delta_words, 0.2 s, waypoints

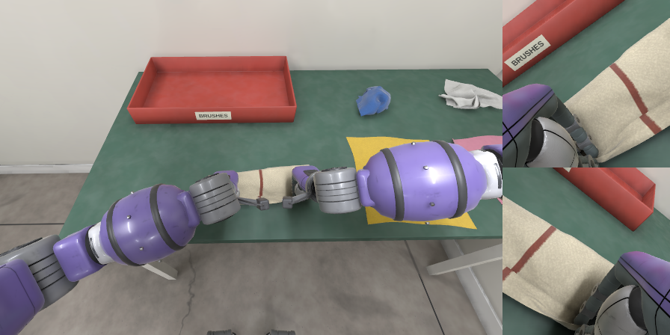R 123 527 273, 0 100 -6, -8 6 100, 0, tips 13 41 123, 19 54 126, 5 54 124, -13 57 122. L -50 527 260, 1 100 -6, 7 -6 -100, 0, tips 15 -42 124, 20 -56 126, 3 -50 124, -13 -54 122. Base. Head 0 55. Camera 547, 0 82 57, 100 0 0

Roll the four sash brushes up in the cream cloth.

R right 0 tipnear 3 open 27t502484501i502515500m499514501r501508499 L right 0 tipnear 3 open 26t500517500i501486499m500484501r501491500 B500500500 E501500
